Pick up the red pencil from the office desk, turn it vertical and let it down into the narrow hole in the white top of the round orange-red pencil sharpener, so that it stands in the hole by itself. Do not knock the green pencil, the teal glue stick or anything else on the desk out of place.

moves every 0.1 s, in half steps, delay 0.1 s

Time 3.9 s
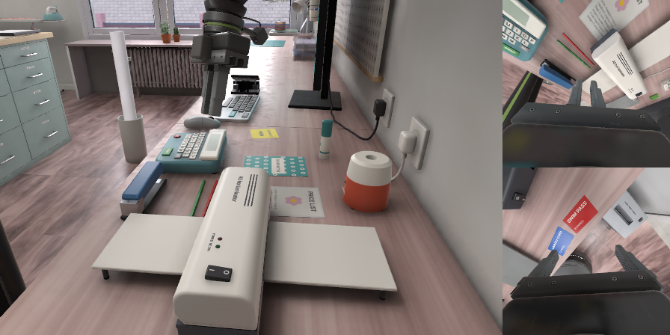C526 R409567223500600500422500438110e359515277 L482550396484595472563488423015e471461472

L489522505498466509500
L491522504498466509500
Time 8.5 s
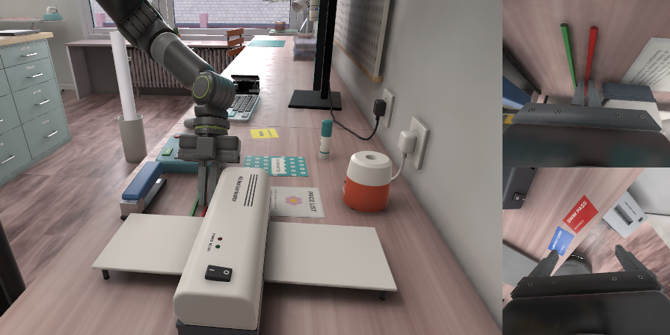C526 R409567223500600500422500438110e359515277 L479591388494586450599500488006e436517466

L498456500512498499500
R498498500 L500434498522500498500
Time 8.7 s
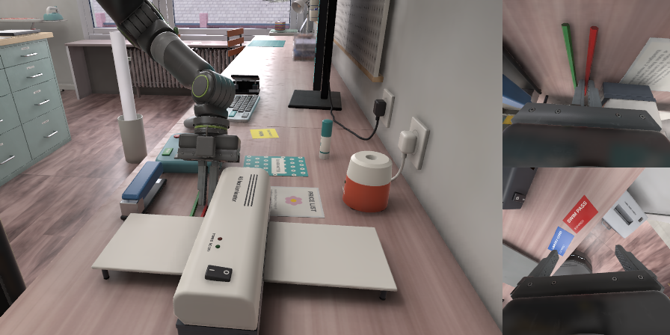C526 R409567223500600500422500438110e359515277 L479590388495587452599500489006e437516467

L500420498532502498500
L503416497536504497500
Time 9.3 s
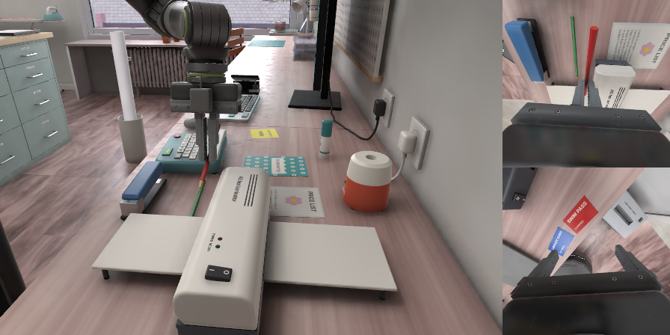C526 R410567223500600500422500438110e359515277 L481565388498599485599500484006e454510463

L566430508521530495500
L582442512517534496500
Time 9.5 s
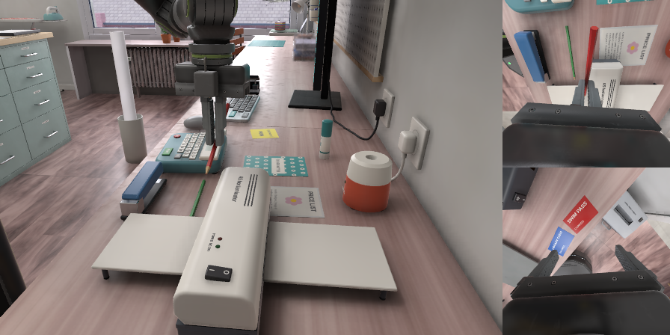C526 R410567223500600500422500438110e359515277 L486557387500600496597499476006e462508458

L591456516517534494500
L595468517516534492500
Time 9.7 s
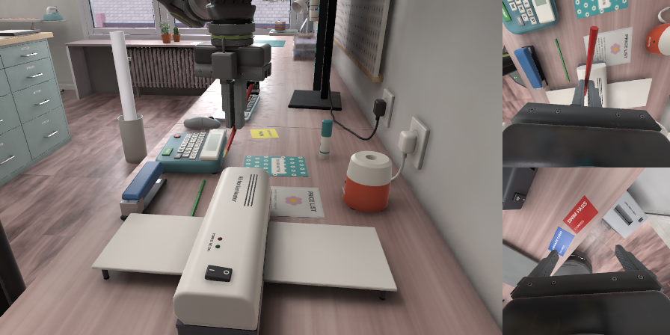C526 R410567223500600500422500438110e359515277 L495551389501600503593500464006e469503455

L597478514516534490500
L597486514516532490500
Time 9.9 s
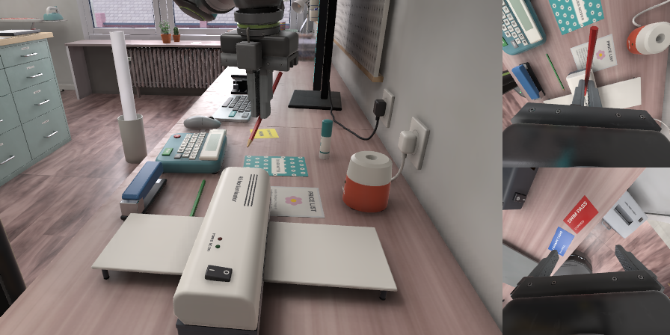C526 R410567223500600500422500438110e359515277 L506547390505599509588500452006e474500452

L594494513514532488500
L594498513513534486500
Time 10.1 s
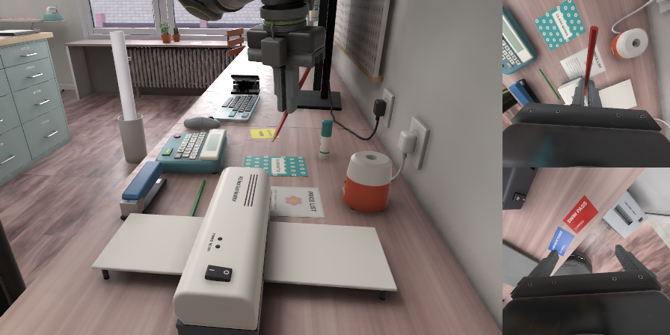C526 R410567223500600500422500438110e359515277 L518546392510599514581501441006e477500448

L592502513513534486500
L590506514511534485500
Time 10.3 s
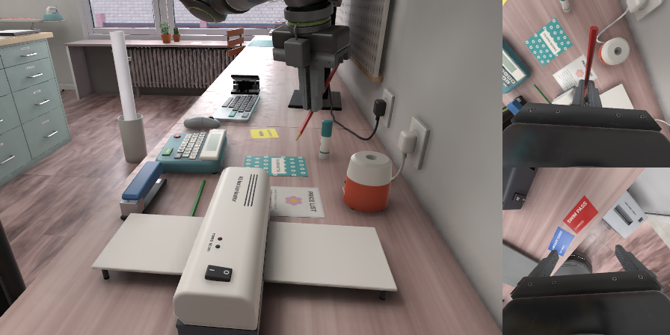C526 R410567223500600500422500438110e359515277 L529546393516597517573500431006e479501444

L586510513511534485500
L567510510509526487500
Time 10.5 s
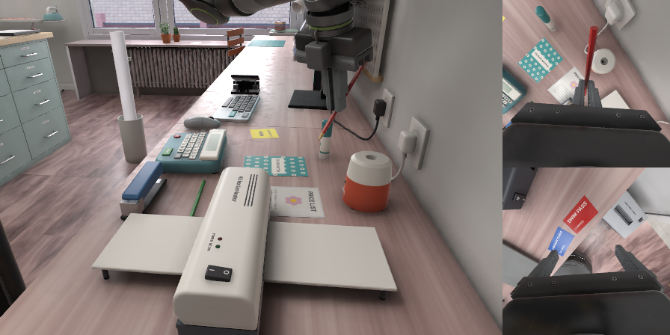C526 R410567223500600500422500438110e359515277 L539546394523596519563500423006e480502441

L543508506506518490500
L519504503502510493500
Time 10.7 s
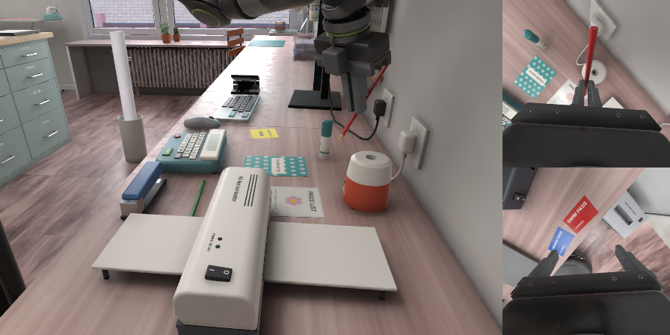C526 R410567223500600500422500438110e359515277 L547547395529594520555501416006e481502438

L504500501
hold
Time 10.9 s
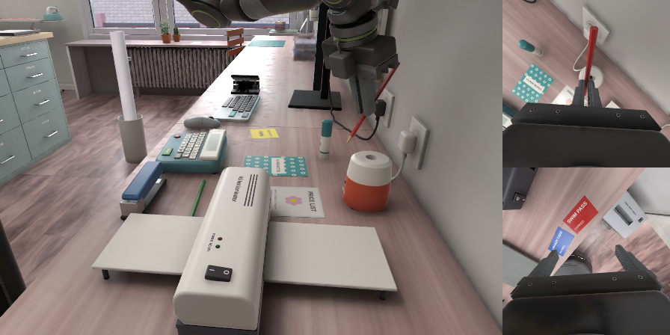C526 R410567223500600500422500438110e359515277 L550548395532593519551500414006e481503437

hold
hold
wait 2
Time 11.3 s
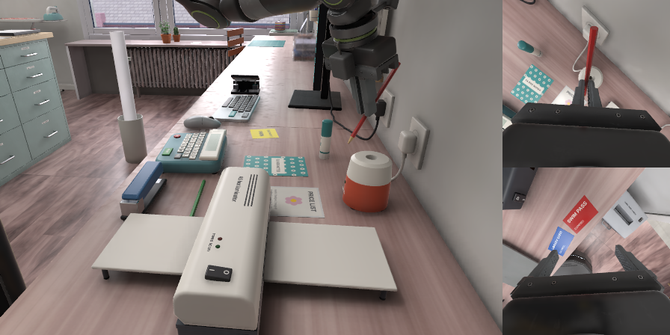C526 R409567223500600500422500438110e359515277 L550548395532593519551500414006e481503437

L498494500504500491500
L502492500510500483500
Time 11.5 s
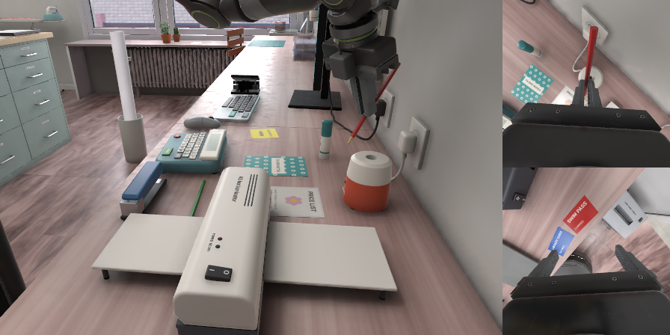C526 R410567223500600500422500438110e359515277 L550548395533592520551500414006e481503437

L505490497514500476500
L507490496517500471500
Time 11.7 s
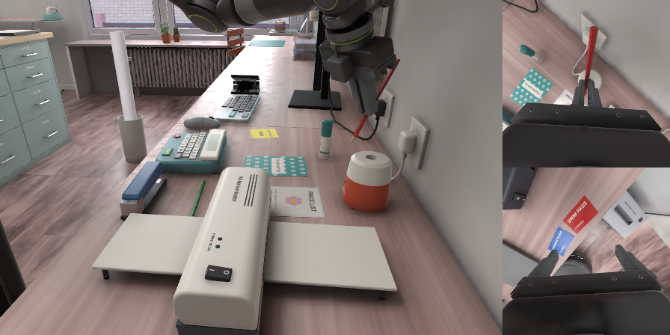C526 R409567223500600500422500438110e359515277 L551548395540588524551500414006e480505437

L507492496521500468500
L507494496520500466500
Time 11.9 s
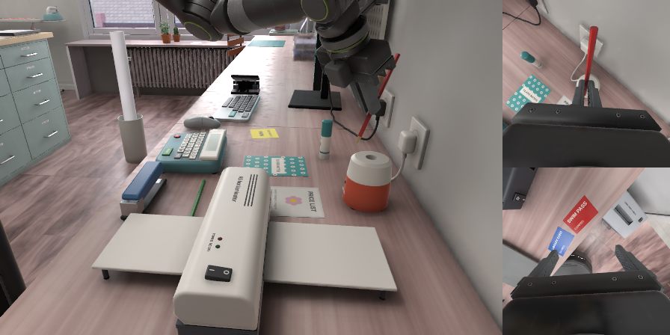C526 R409567223500600500422500438110e359515277 L552547395550581530551500414006e478509435

L505498497519500468500
L503504495519500468500
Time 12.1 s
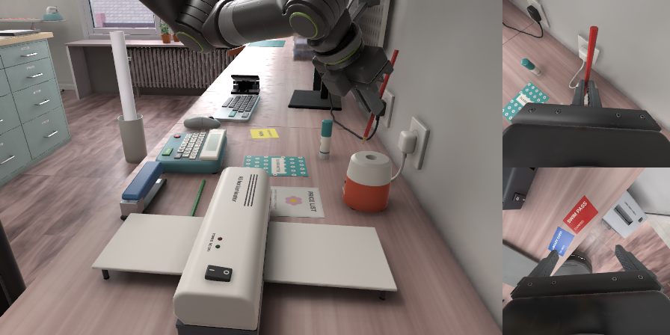C526 R409567223500600500422500438110e359515277 L553547394560572535551500414006e475514432

L501510496521500468500
L499514496519500468500
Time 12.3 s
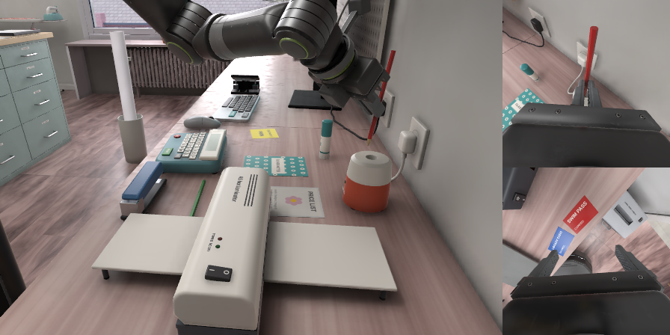C526 R410567223500600500422500438110e359515277 L554548393568562540551500414006e471519429

L497516497512500481500
L498516499504500493500
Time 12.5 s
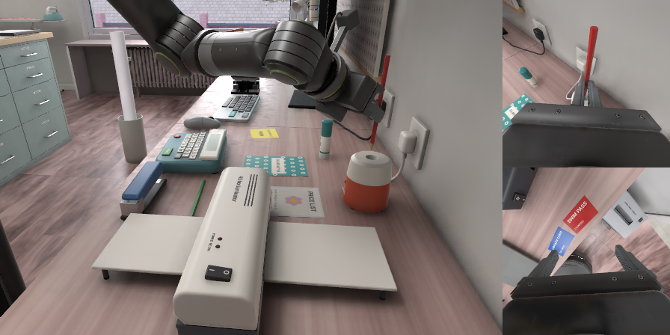C526 R410567223500600500422500438110e359515277 L554550393574552543551500414006e466524425

hold
hold
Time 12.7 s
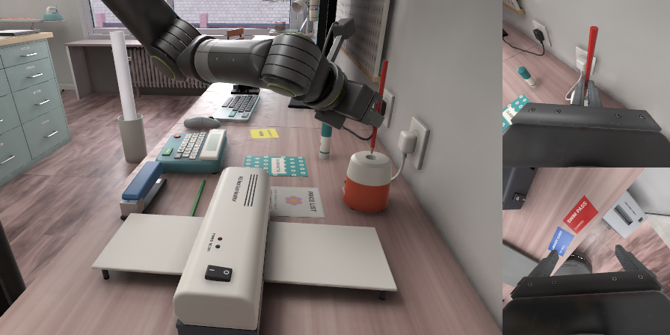C526 R409567223500600500422500438110e359515277 L554552393575550544551500414006e465526424

L499498502
hold
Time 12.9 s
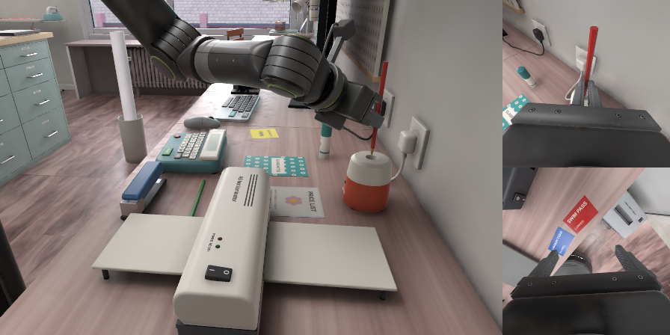C526 R410567223500600500422500438110e359515277 L554552393575550544551500414006e464526424

hold
L498502500
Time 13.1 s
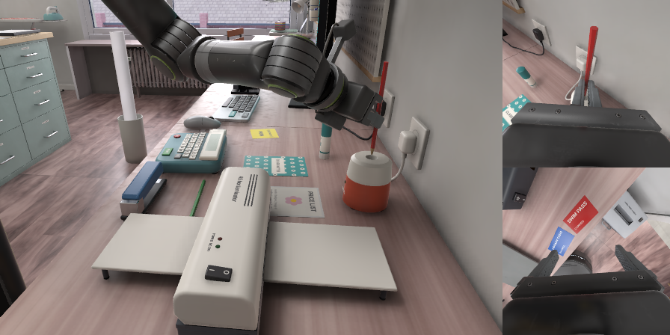C526 R410567223500600500422500438110e359515277 L554552393574550544551500414006e464526424

L498506500
L498506499
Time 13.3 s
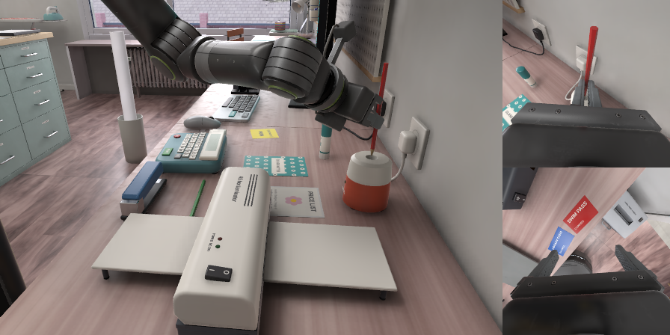C526 R410567223500600500422500438110e359515277 L554552393574550544551500414006e464526424

L498506499
L498508500
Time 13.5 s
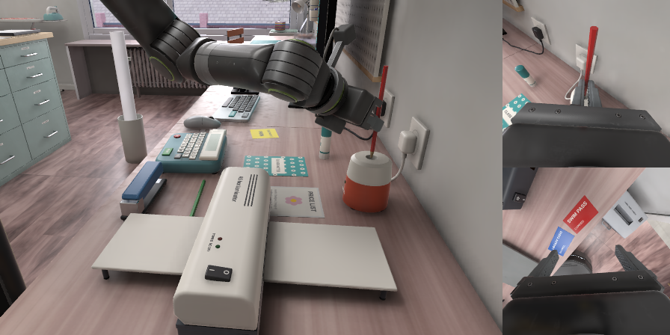C526 R410567223500600500422500438110e359515277 L554553393574550544551500414006e464526423

L496508501
L496506501
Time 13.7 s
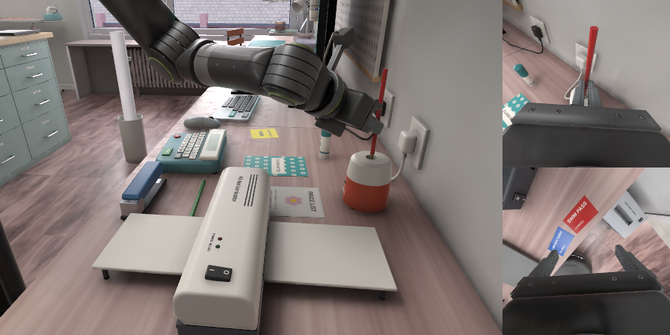C526 R410567223500600500422500438110e359515277 L554555393574550544551500414006e464527423

L496506501
L498508500
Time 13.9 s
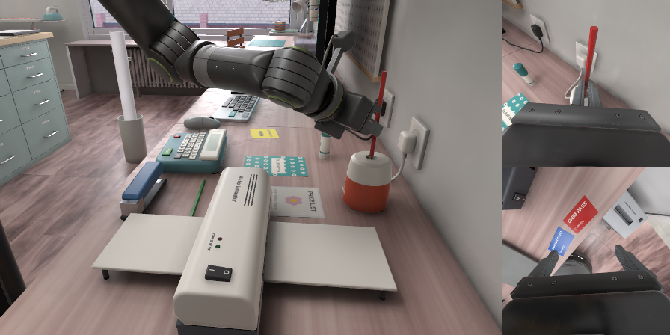C526 R410567223500600500422500438110e359515277 L554556393574550544551500414006e463527423

L498508500
L498508499
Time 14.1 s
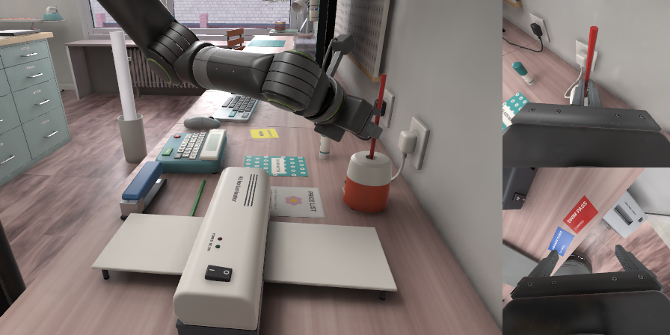C526 R410567223500600500422500438110e359515277 L554557393574550544551500414006e463527423

L496508501
L496508501
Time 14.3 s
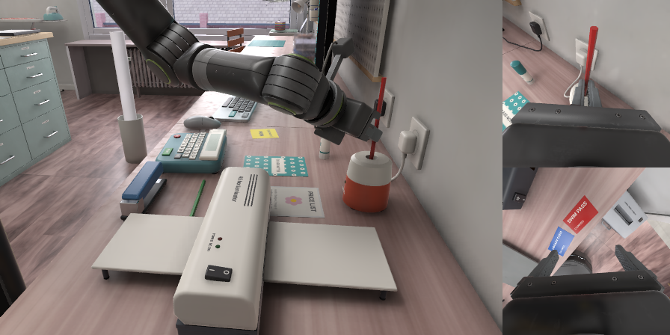C526 R410567223500600500422500438110e359515277 L554558393574550544551500414006e463528422

L496508501
L498506500
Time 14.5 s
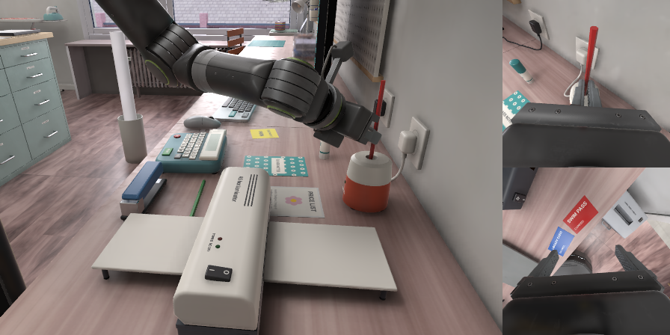C526 R410567223500600500422500438110e359515277 L554559393574550544551500414006e462528422

L498506500
L498508500
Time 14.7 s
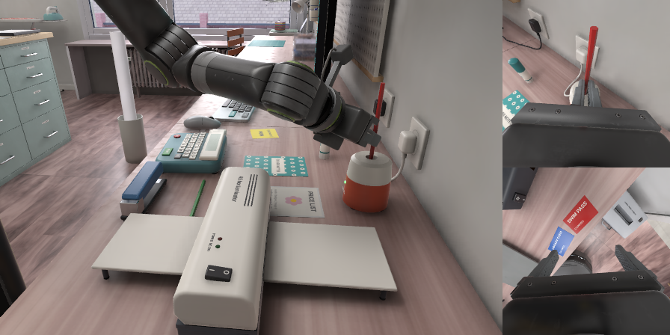C526 R410567223500600500422500438110e359515277 L554560393574550544551500414006e462528422

L498508500
L496506499
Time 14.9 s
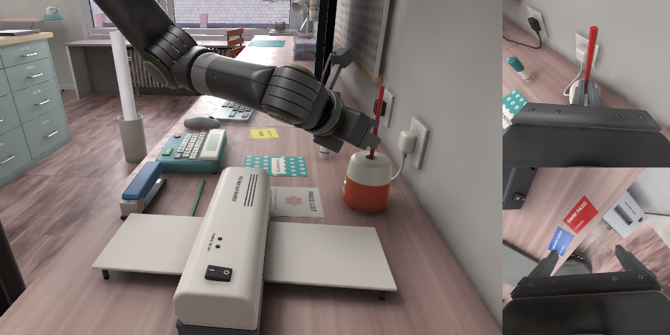C526 R410567223500600500422500438110e359515277 L554562393574550544551500414006e462528421

L496506499
L496504501
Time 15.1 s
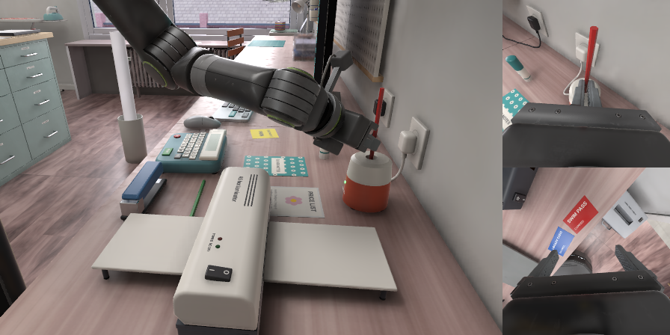C526 R410567223500600500422500438110e359515277 L554562393574550544551500414006e462529421

hold
hold
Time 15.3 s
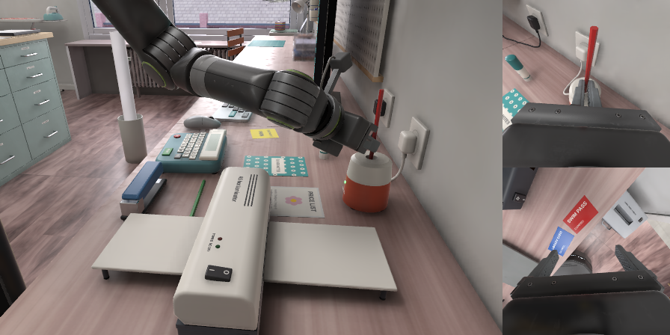C526 R409567223500600500422500438110e359515277 L554563393575550544551500414006e461529421

L498500500500500500524
hold
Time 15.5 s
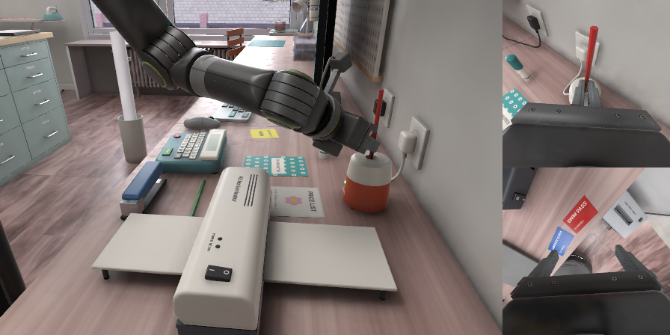C526 R409567223500600500422500438110e359515277 L554563393575550544551500414006e461529421

hold
hold
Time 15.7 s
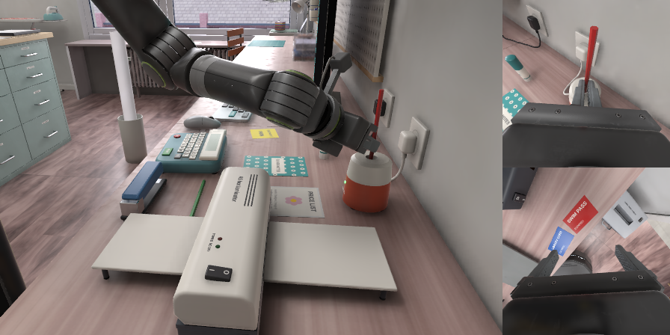C526 R409567223500600500422500438110e359515277 L554563393575550544551500414006e461529420

hold
hold
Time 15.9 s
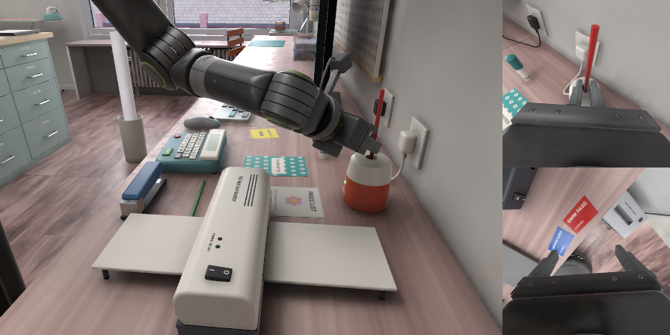C526 R410567223500600500422500438110e359515277 L554563393575550544551500414021e461529420

hold
hold
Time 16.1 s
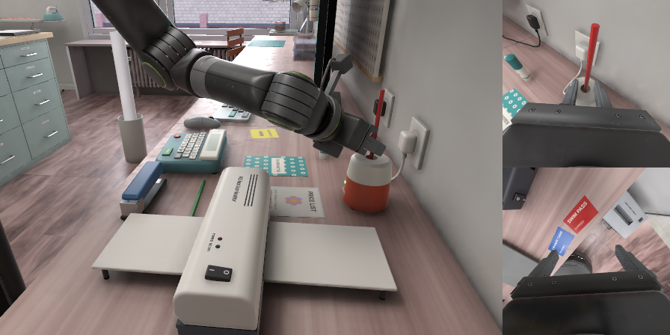C526 R410567223500600500422500438110e359515277 L554563393575550544551500414030e461529420

hold
hold
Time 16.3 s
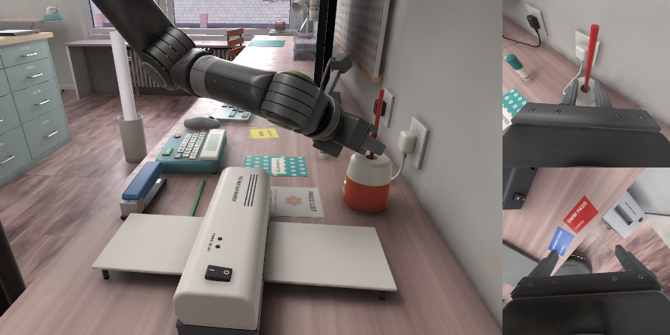C526 R410567223500600500422500438110e359515277 L554563393575550544551500414030e461529420

L496496499500500500540
L486488493500500500540
